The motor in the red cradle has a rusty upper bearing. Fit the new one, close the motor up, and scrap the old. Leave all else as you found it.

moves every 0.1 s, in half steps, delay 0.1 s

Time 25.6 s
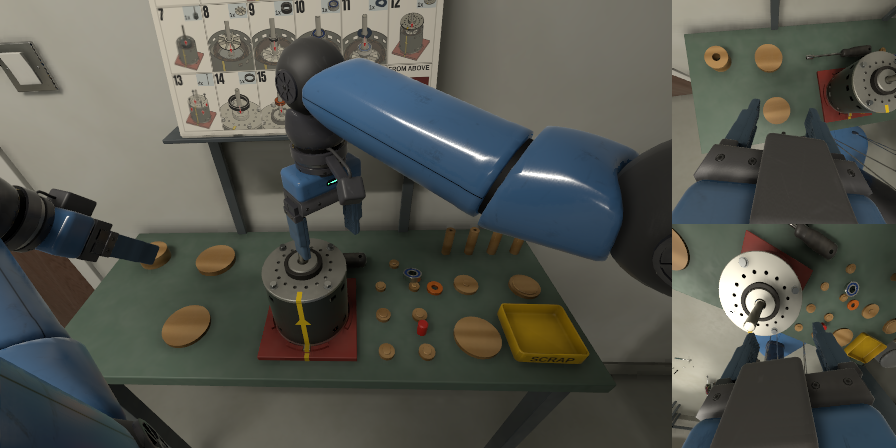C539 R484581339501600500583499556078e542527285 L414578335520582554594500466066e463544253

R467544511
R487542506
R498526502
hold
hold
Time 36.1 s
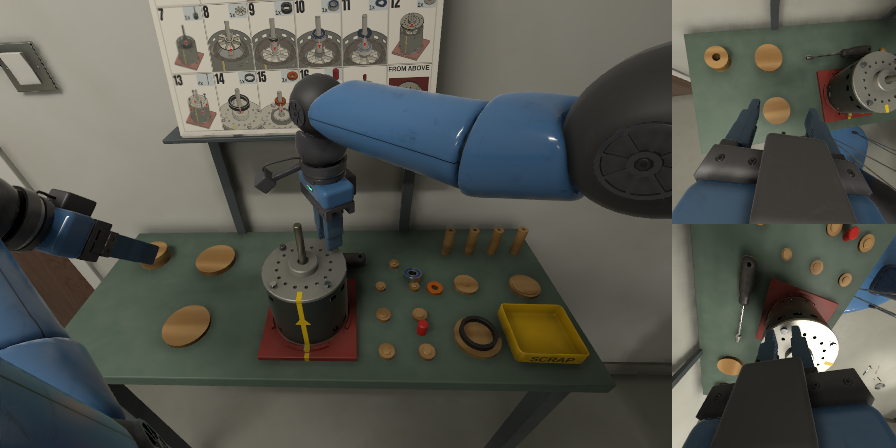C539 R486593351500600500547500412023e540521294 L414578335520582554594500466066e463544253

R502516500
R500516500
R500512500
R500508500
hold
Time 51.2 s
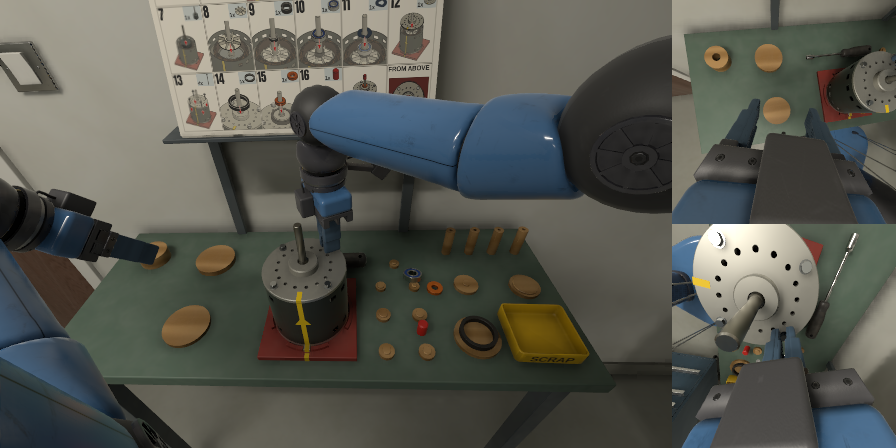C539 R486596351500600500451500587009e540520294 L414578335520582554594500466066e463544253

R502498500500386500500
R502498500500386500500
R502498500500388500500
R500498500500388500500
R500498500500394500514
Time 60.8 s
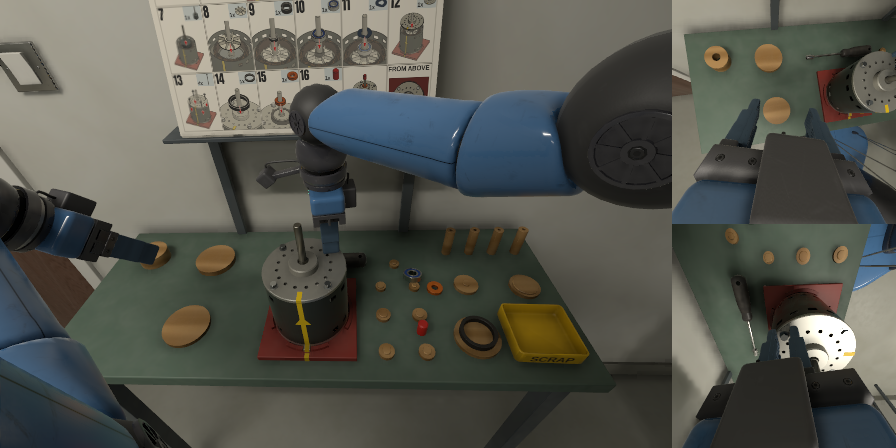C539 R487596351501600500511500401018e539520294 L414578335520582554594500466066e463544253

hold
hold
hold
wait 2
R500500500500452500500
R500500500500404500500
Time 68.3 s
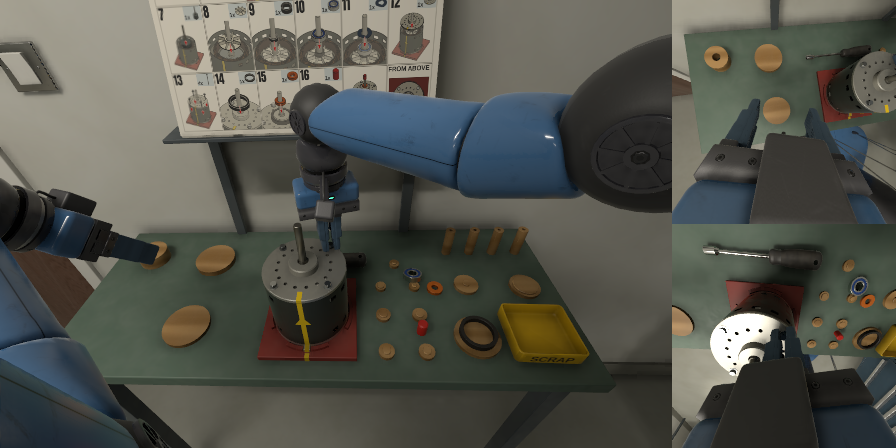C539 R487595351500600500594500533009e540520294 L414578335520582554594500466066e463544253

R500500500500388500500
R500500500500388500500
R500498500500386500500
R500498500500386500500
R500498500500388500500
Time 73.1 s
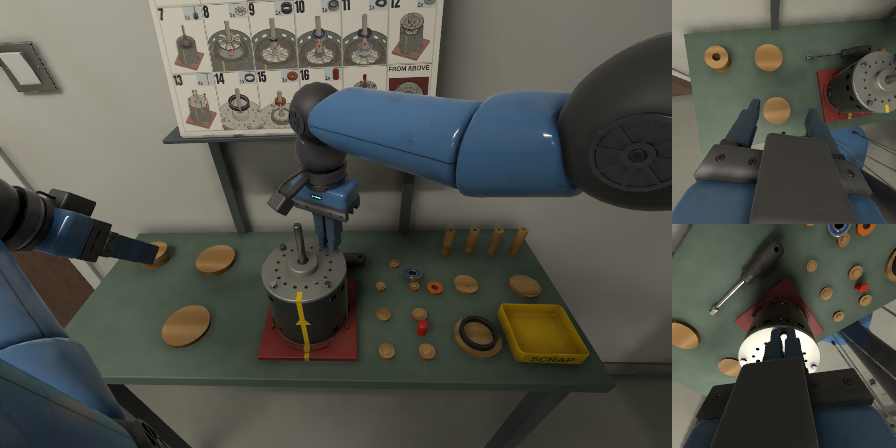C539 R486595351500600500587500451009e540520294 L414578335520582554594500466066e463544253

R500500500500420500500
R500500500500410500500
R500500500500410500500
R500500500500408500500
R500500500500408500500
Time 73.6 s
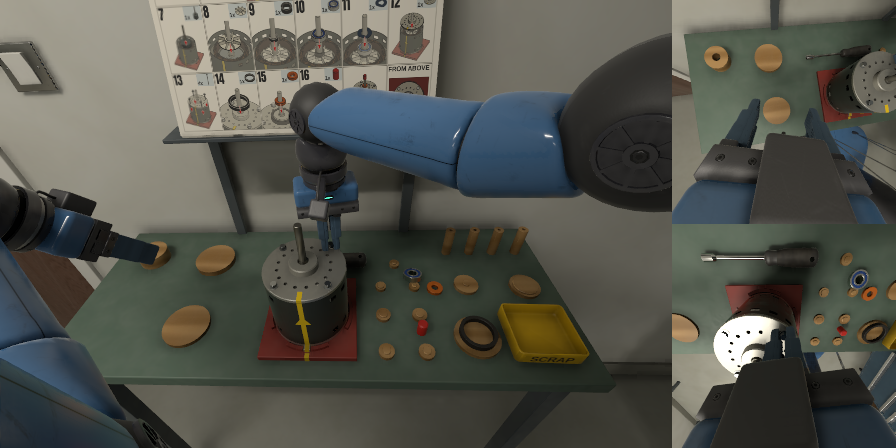C539 R487595351500600500597500523009e540520294 L414578335520582554594500466066e463544253

R502500500500408500500
R502500500498406500500
R500500500498408500500
R500498500500410500500
R500494500500418500500
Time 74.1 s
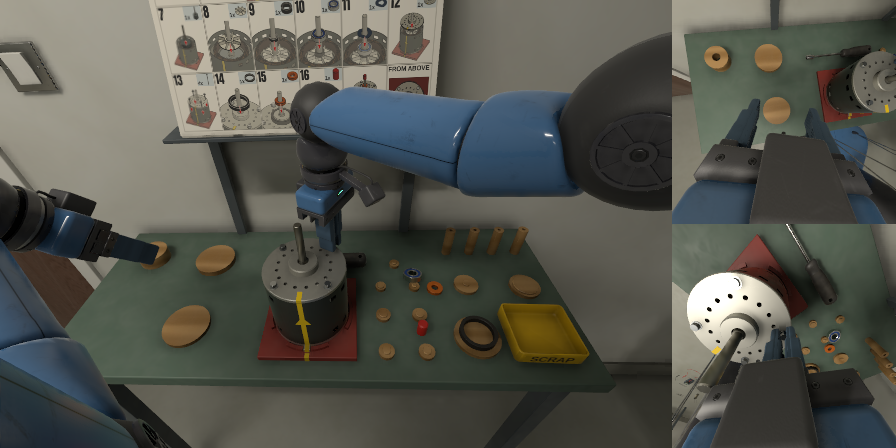C539 R487595351500600500551500586009e540520294 L414578335520582554594500466066e463544253

R500492500500432500500
R500494500500460500500
hold
R500498498
hold
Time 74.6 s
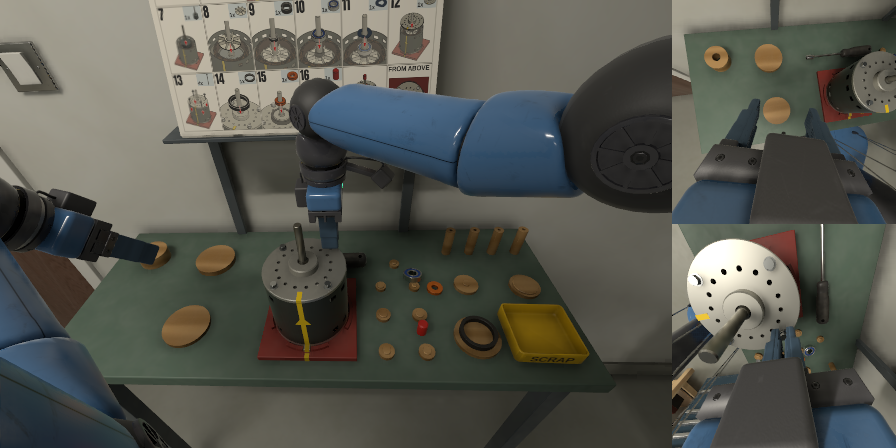C539 R487594351500600500503500600009e540520294 L414578335520582554594500466066e463544253

R500496500
R500484500
R500468500
R502452500
R500440500
R500434500
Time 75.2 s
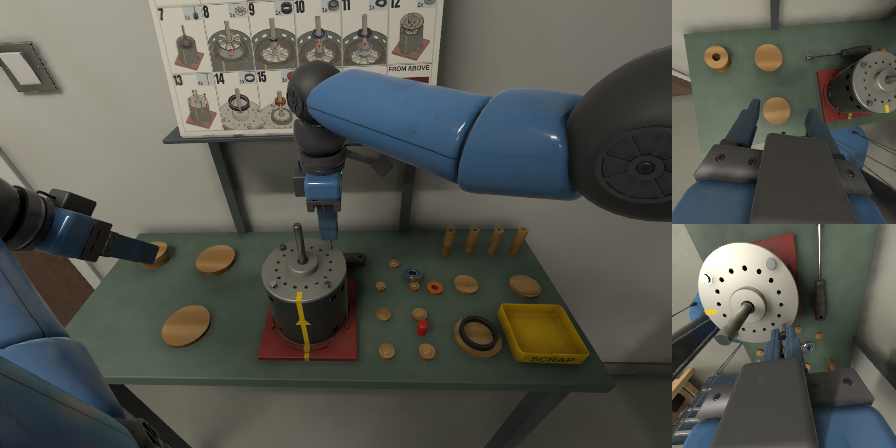C539 R487587351500600500504500600009e541521293 L414578335520582554594500466066e463544253

R500434498
R500436498
R500438500
R500446500
R497448505
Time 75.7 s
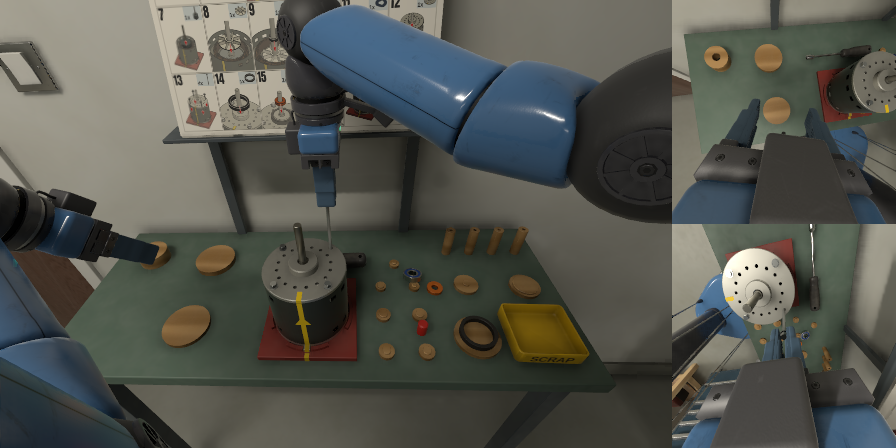C539 R487571351501600499504501600009e541521293 L414578335520582554594500466066e463544253

R502476498
hold
hold
hold
hold
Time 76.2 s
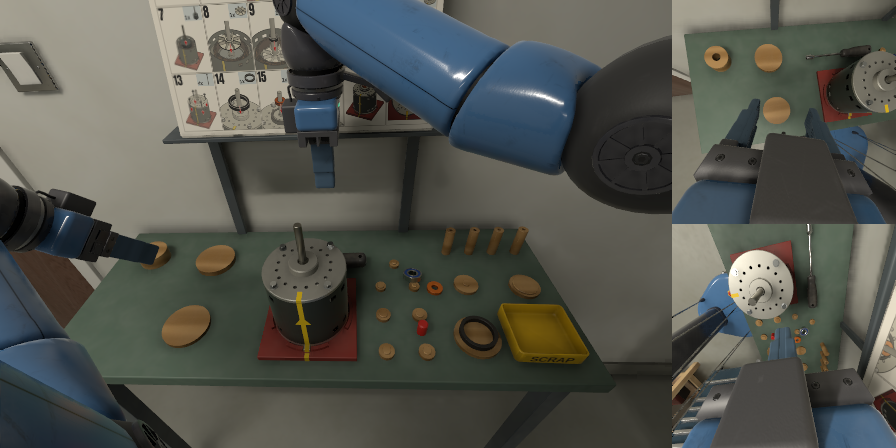C539 R487564351500600500504500600000e540520294 L414578335520582554594500466066e463544253

hold
hold
R500516498500500500522
R500538500
R500562500
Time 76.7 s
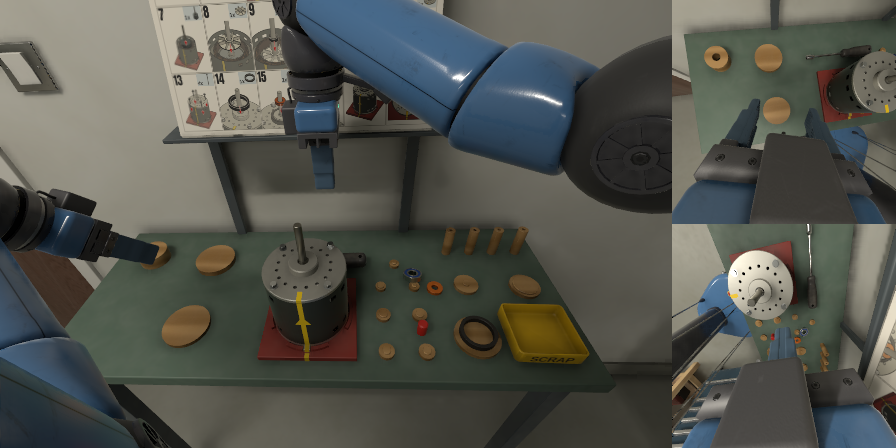C539 R486565351500600500504500600000e540520294 L414578335520582554594500466066e463544253

R500580500
R500584500
R500576500
R500556500
R500538500
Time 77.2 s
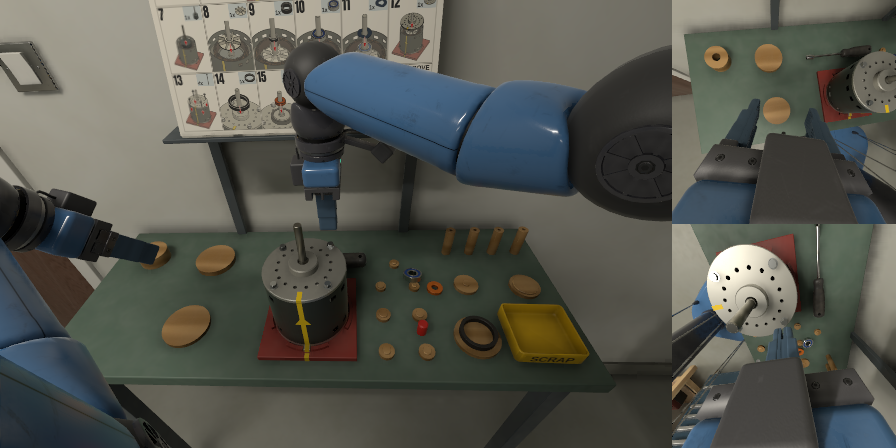C539 R486586351501600499504501600009e540521293 L414578335520582554594500466066e463544253

R500518500
hold
hold
hold
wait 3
R502508500
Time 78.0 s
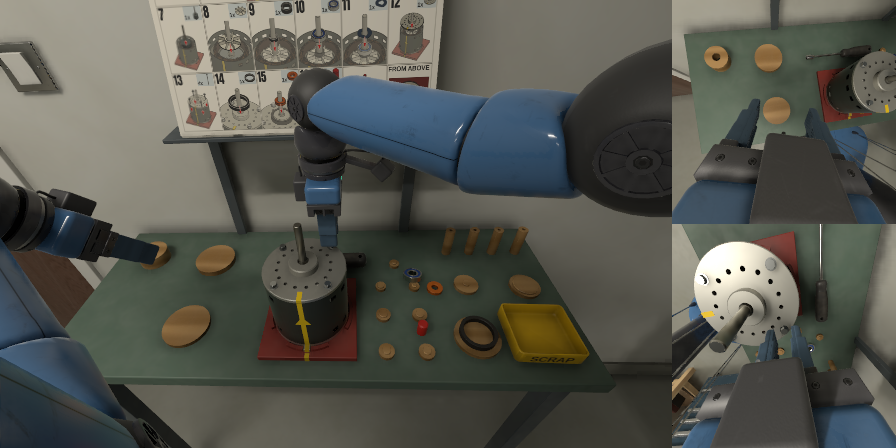C539 R486591351500600500504500600022e540521294 L414578335520582554594500466066e463544253

R502516500500502500500
R500518500
R500514500
R500508498
hold
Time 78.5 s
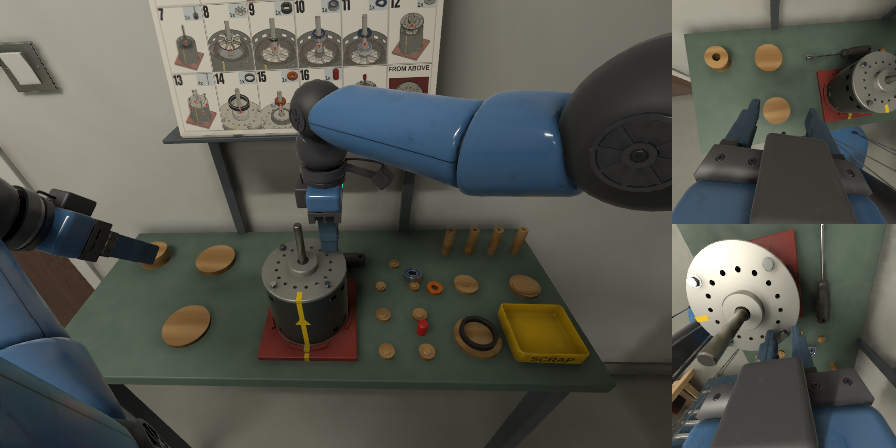C539 R487595351500600500505500600022e540520294 L414578335520582554594500466066e463544253

hold
R500500500502500500478
hold
hold
hold
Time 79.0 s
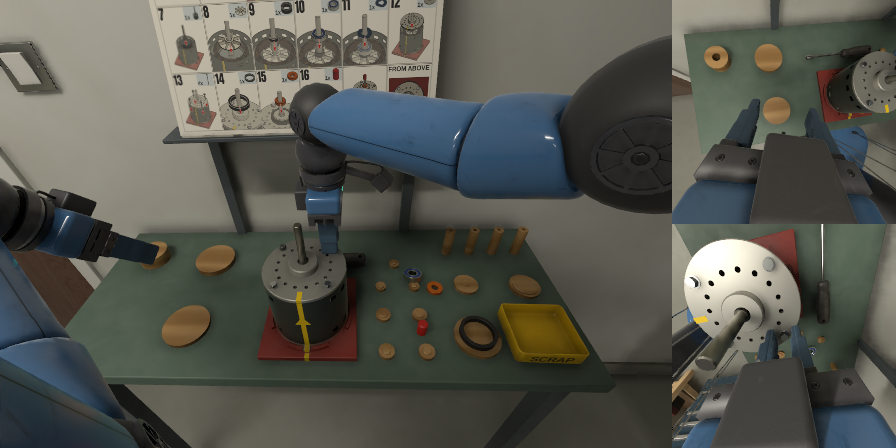C539 R487595351500600500505500600022e540520294 L414578335520582554594500466066e463544253

hold
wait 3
R500494500
R500490500
hold
hold
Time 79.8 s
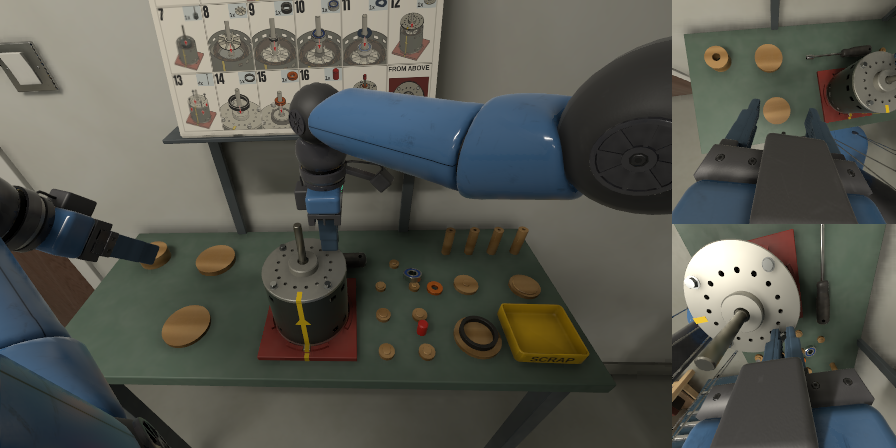C539 R486595351500600500505500600009e540520294 L414578335520582554594500466066e463544253

R502490498
hold
hold
R500484502
R500466500
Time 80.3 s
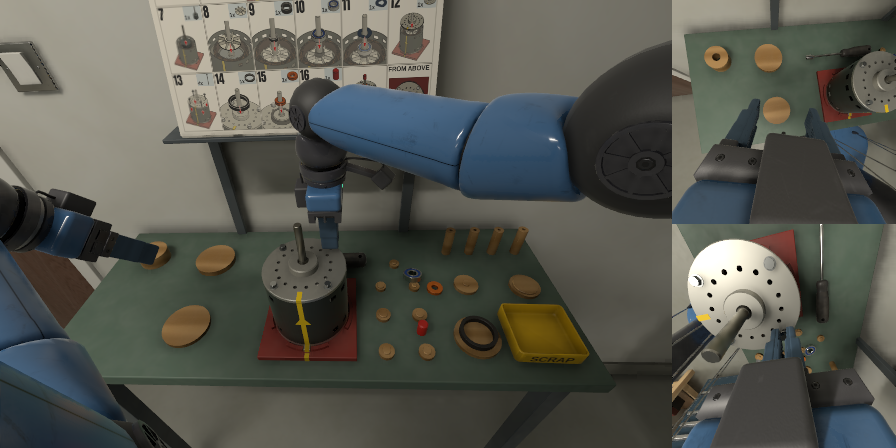C539 R487594351500600501505499600009e540521294 L414578335520582554594500466066e463544253

R500450498
R500440498
R500436500
R500434500
R500436500498500500500
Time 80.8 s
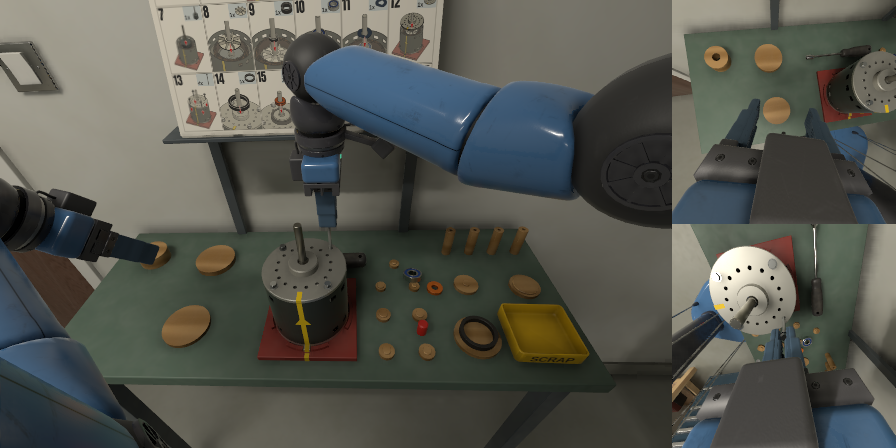C539 R486580351500600501505499600009e541522293 L414578335520582554594500466066e463544253

R500438500
R500446500
R500460500
R500480500
R502494500
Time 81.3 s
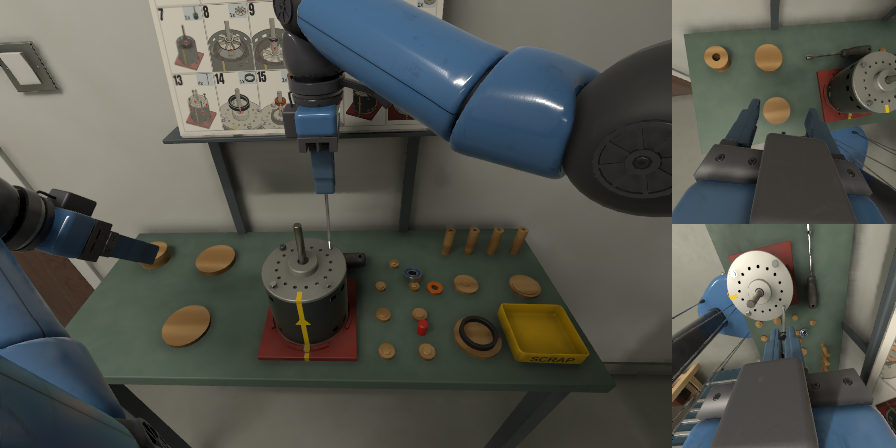C539 R486565351500600500505500600009e540520294 L414578335520582554594500466066e463544253

hold
R500500500
hold
hold
hold
R520496499505516503500
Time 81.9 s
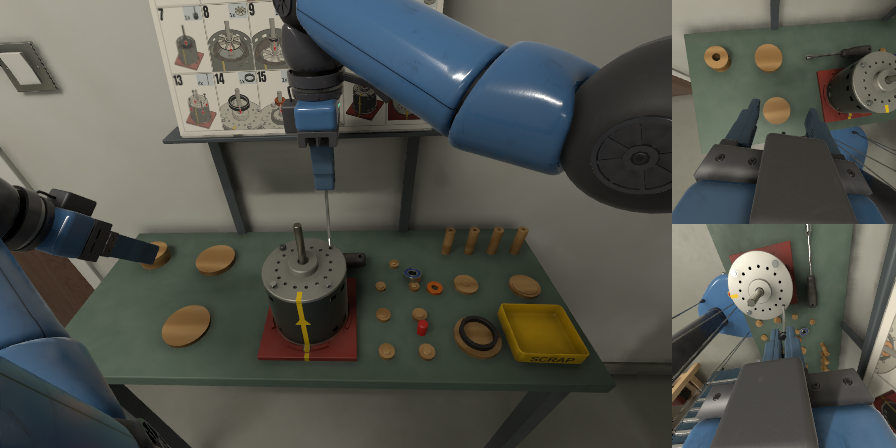C539 R487564352500600500505500600009e540520294 L414578335520582554594500466066e463544253

R545494502509532507500
R575498503507542507500
R597504502503548504500
R605510503500550502500
R606516505500548502500
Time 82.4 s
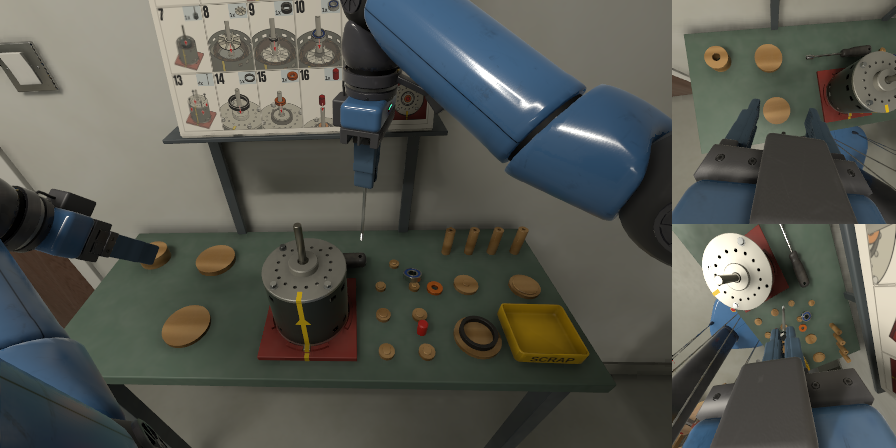C539 R502564352496600505535496594009e551529289 L414578335520582554594500466066e463544253

R604520507500546500500
R603522512498544500500
R602522518498544500500
R602522520498542500500
R603518526498540500500
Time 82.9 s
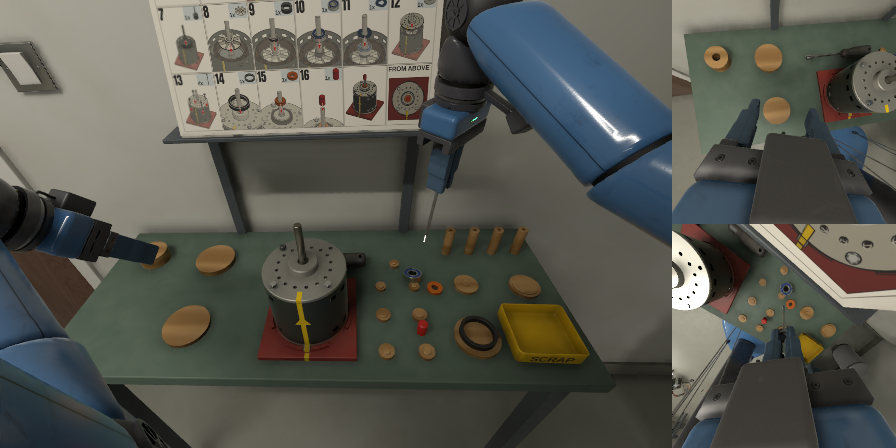C539 R534570356497600506575498566009e565536283 L414578335520582554594500466066e463544253

R601516530498540498500
R600514532498538498500
R598510537498536500500
R597508541498534500500
R597506545498534498500
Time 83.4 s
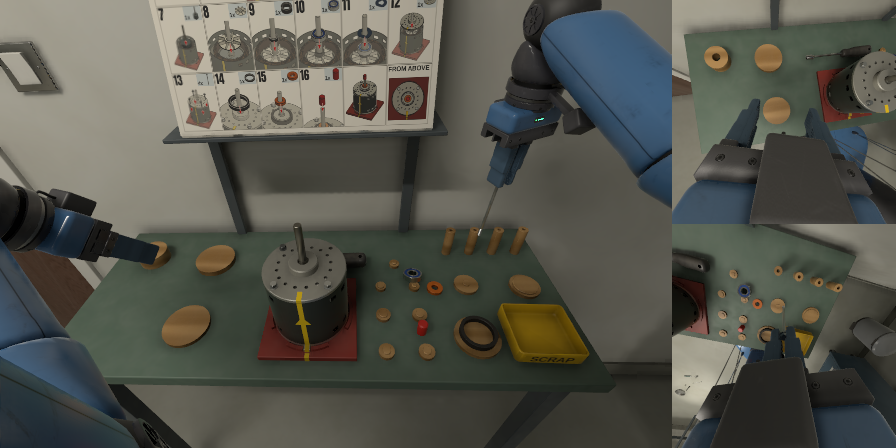C539 R562574365499600504594500535009e575537286 L414578335520582554594500466066e463544253

R596504547498532498500
R592506548498532500500
R581514545498532500500
R568520539498528498500
R542528524498520498500
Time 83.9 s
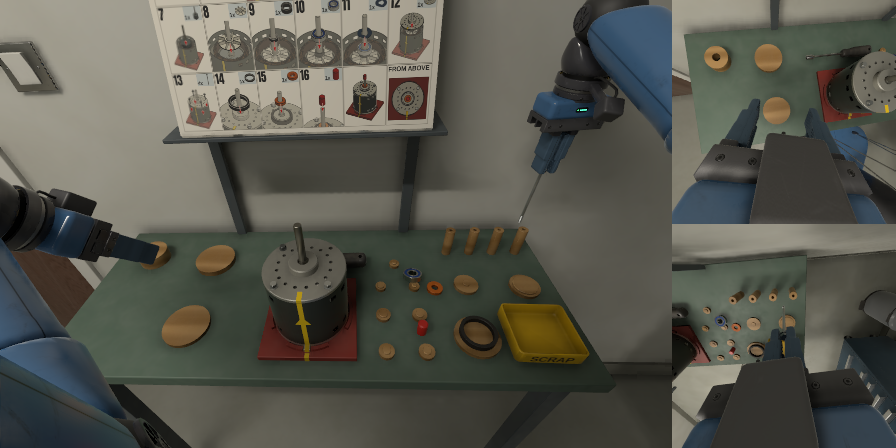C539 R585576376499600501600501507009e584531297 L414578335520582554594500466066e463544253

R518532510500512498500
R504520501
R500504500500502500500
hold
hold
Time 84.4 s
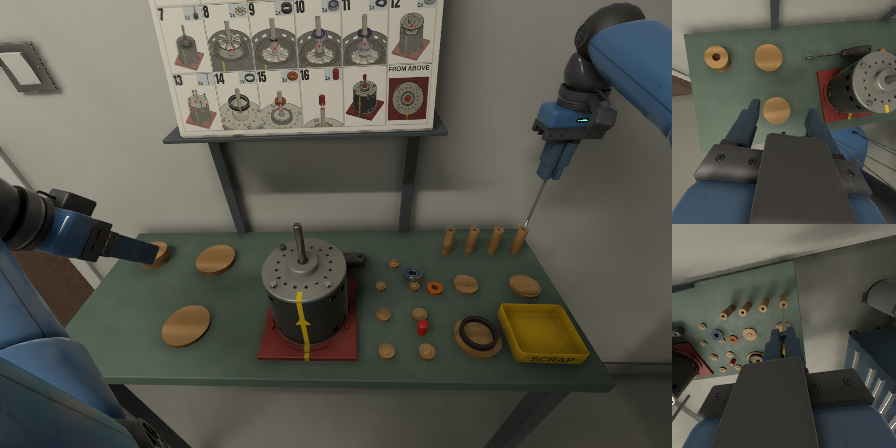C539 R591582380500600500600500496009e586529300 L414578335520582554594500466066e463544253

hold
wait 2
R500508500
R500514502
hold
R500502502
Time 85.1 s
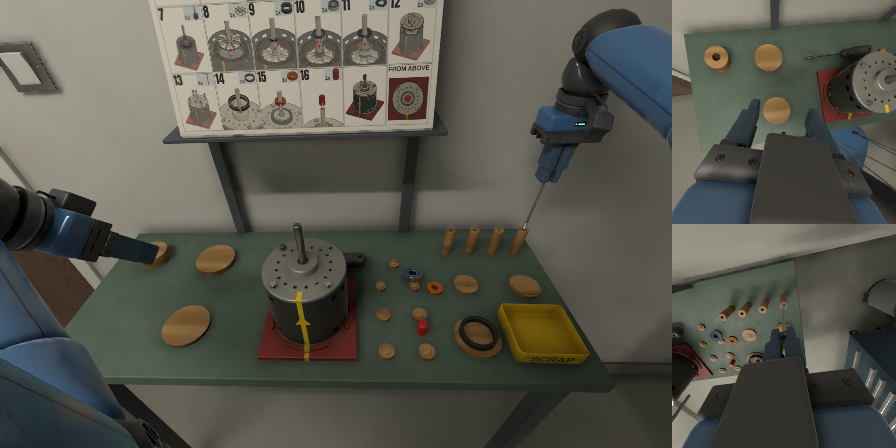C539 R591584380500600500600500496009e586529300 L414578335520582554594500466066e463544253

hold
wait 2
R502502498
R502506498
R500510500
R500508500
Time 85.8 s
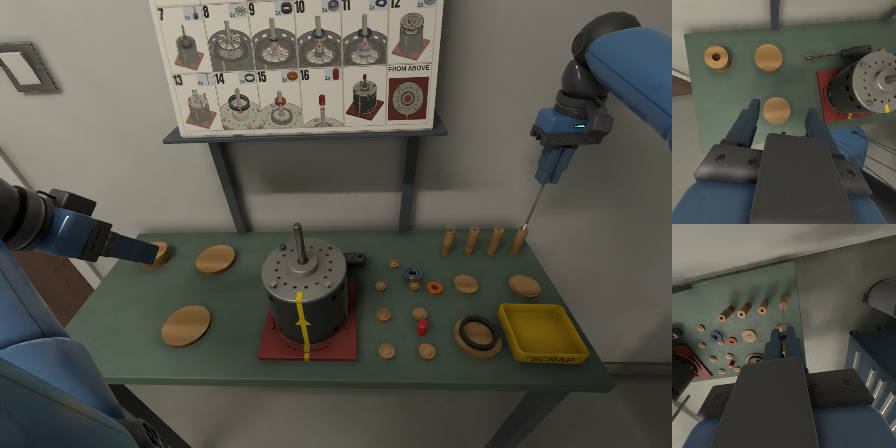C539 R591585380500600500600500496009e586529300 L414578335520582554594500466066e463544253

R500504500
hold
hold
hold
R500514500
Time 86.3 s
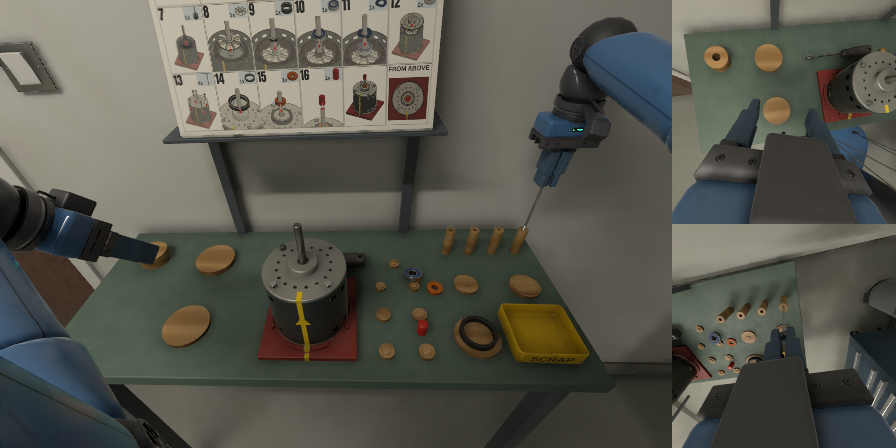C539 R591586380500600500600500496009e586529300 L414578335520582554594500466066e463544253

R500530500
R500540500
R500546500
R500544500
R500538500
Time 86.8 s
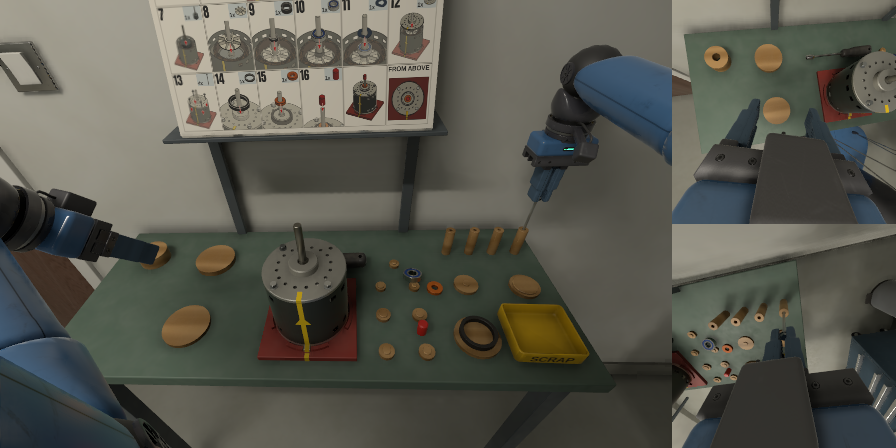C539 R591596380500600500600500496009e586528301 L414578335520582554594500466066e463544253

R500526500
R500518500
hold
R502502498
hold
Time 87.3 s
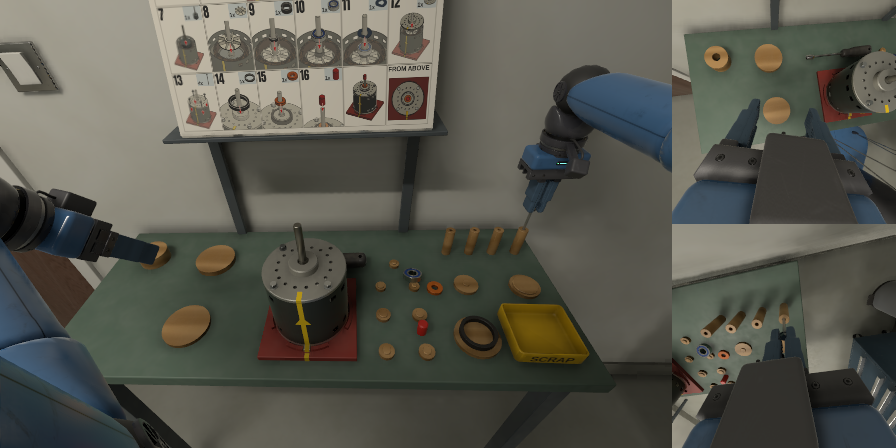C539 R591602381500600500600500496009e586527302 L414578335520582554594500466066e463544253

hold
R500500500500500500514
hold
hold
hold
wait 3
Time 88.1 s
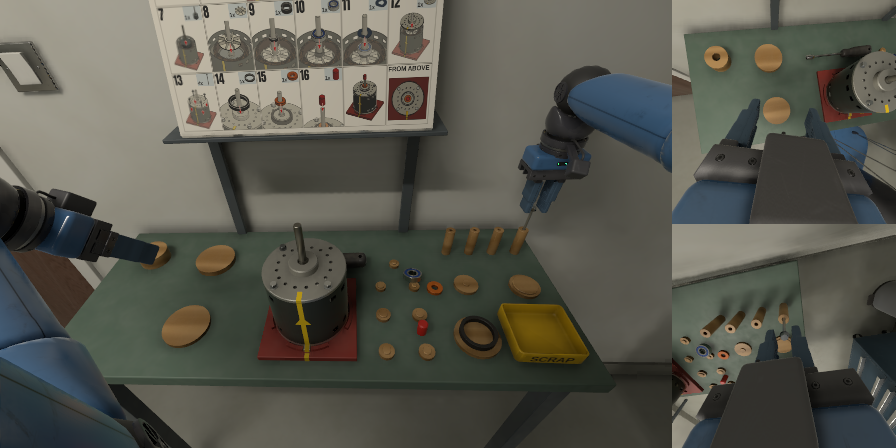C539 R591602380500600500600500496023e586527302 L414578335520582554594500466066e463544253

hold
hold
R498480498
R493462495500502500500
R475456483500510500500
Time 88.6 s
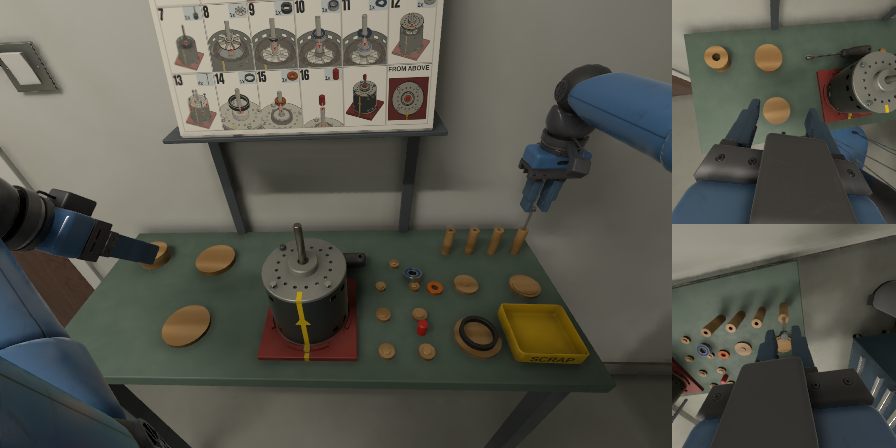C539 R591601380500600500600500496023e586528302 L414578335520582554594500466066e463544253

R455456470500518500500
R435460457500520500500
R422466448500520500500
R417474443498520500500
R417480443498518500500
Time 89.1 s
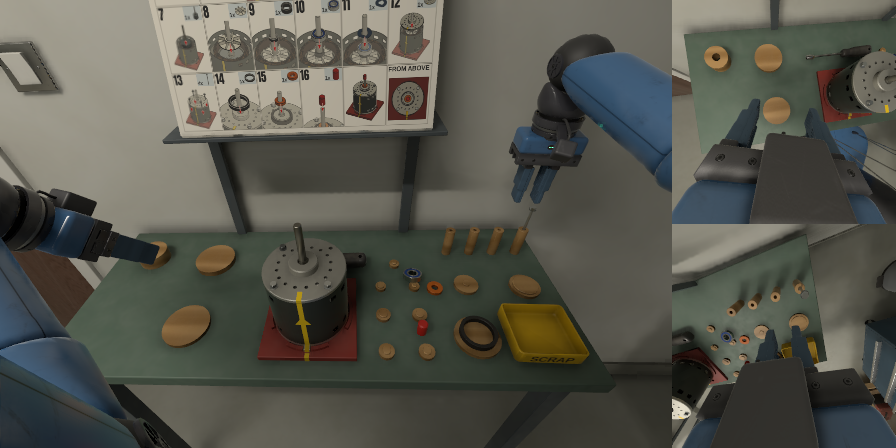C539 R577589371500600501598500481023e581535291 L414578335520582554594500466066e463544253

R416482445500518500500
R414484446500518502500
R414486446498518502500
R412488446498518500500
R410488448498518500500
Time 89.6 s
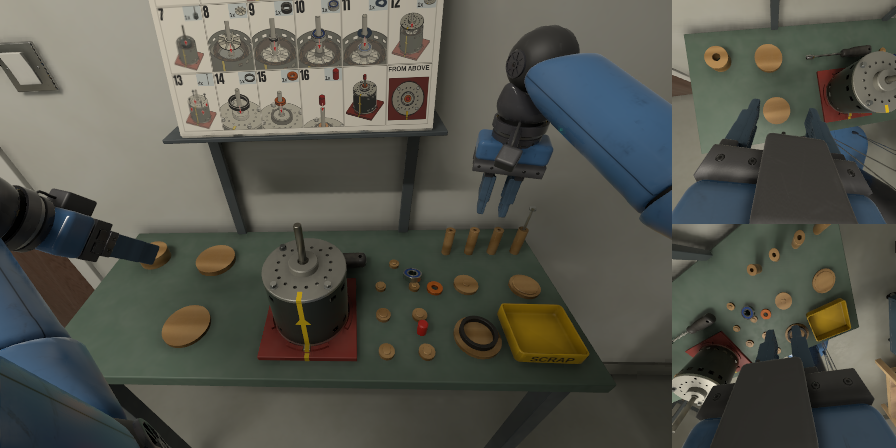C539 R554584356500600501593500464023e574539280 L414578335520582554594500466066e463544253

R410490450498516500500
R410492452500516502500
R410492452500518502500
R409492454500520500500
R405492459500518500500
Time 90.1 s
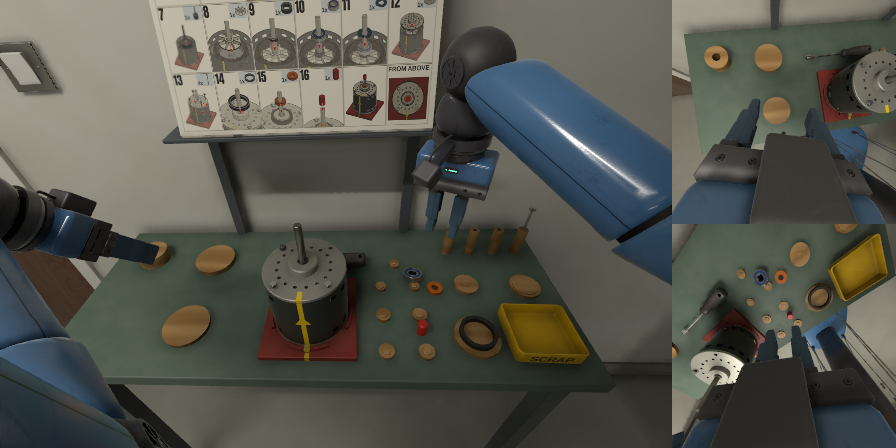C539 R529581342500600501586500449023e567540274 L414578335520582554594500466066e463544253

R406496461498518502500
R404498463498520502500
R403498469500520502500
R401500474500520502500
R400504478500522500500
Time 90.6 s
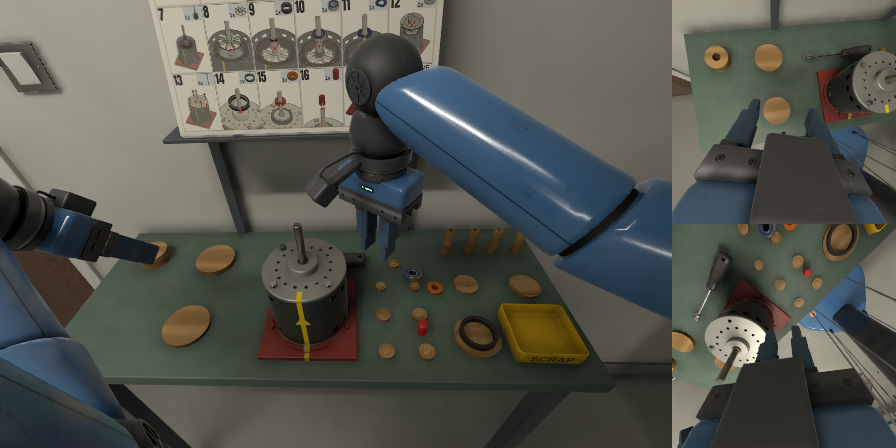C539 R502580332500600500575500434023e556537275 L414578335520582554594500466066e463544253

R401506484500522500500
R400510494500524502500
R402518504500526502500
R413530512500524502500
R432538516500522502500
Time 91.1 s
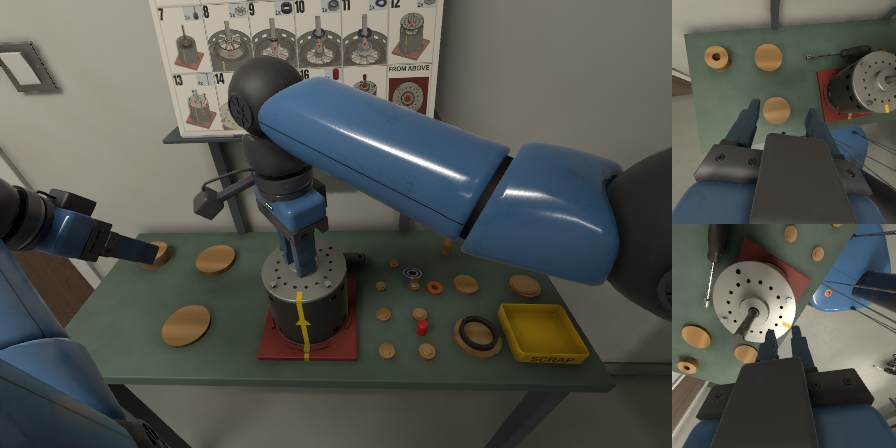C539 R474583328501600500558500418023e538527281 L414578335520582554594500466066e463544253

R461540512500516502500
R487534506500510502500
R501520504
R503506504
hold
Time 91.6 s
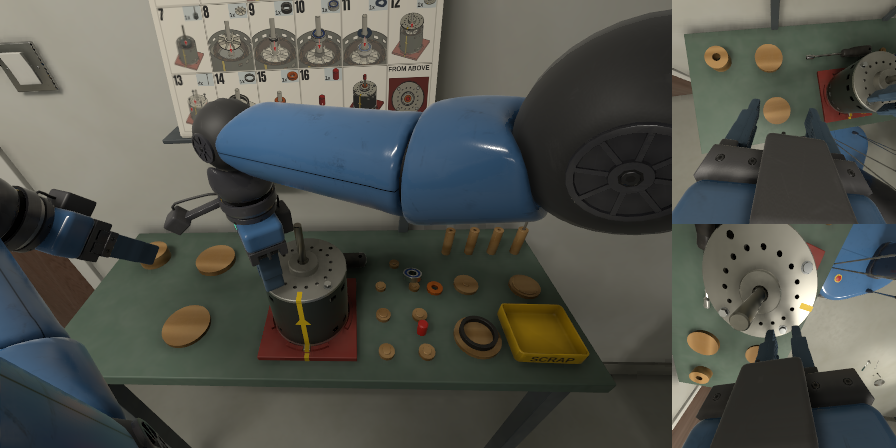C539 R464592330501600500546499411023e528517286 L414578335520582554594500466066e463544253

R500500500
hold
hold
hold
hold
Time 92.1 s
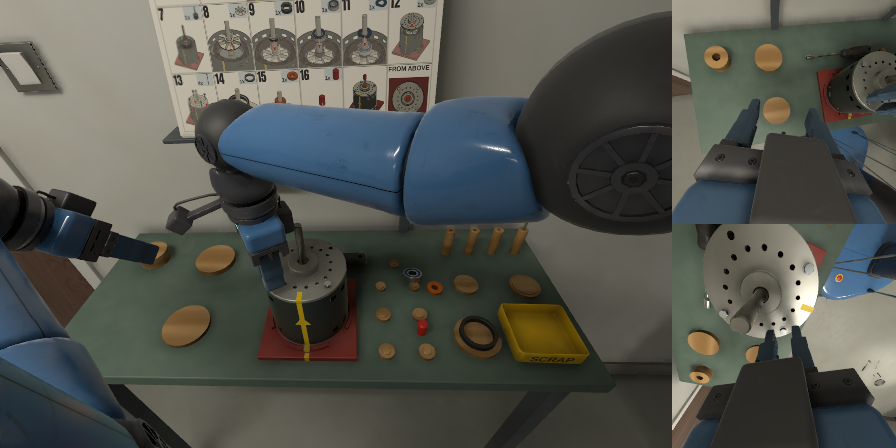C539 R464593331500600500547500412023e528517286 L414578335520582554594500466066e463544253

R500508500
R500516500
R500518500
R498514500
R498508500
